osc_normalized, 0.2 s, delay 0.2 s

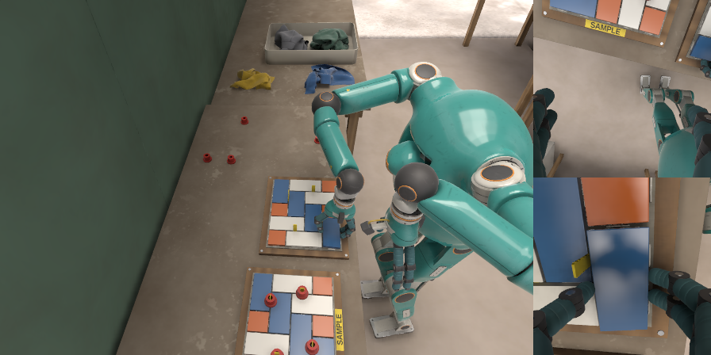R 378 97 38, 12 -3 -99, -97 19 -13, 52, tips 0 -36 146, 12 33 147, -12 33 147. L 322 346 284, 0 0 -100, 0 -100 0, 126, tips 0 75 145, 12 -74 147, -12 -74 147. Base. Camera 600 754 995, -3 -69 -72, -99 9 -5

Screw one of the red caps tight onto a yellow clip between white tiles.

[-0.004, -0.008, 0.063, 0.000, 0.000, 0.000, -0.06, 0.000, -0.027, -0.001, 0.000, 0.025, 0.000, 0.000, 0.026, 0.000, 0.000, 0.000, 0.000, 0.000, 0.000, 0.000, -1.00, 0.000, 0.000, 0.000, 0.000, 0.000, 0.000, 0.000, 0.000, 0.000, 0.000, 0.000, 0.000]
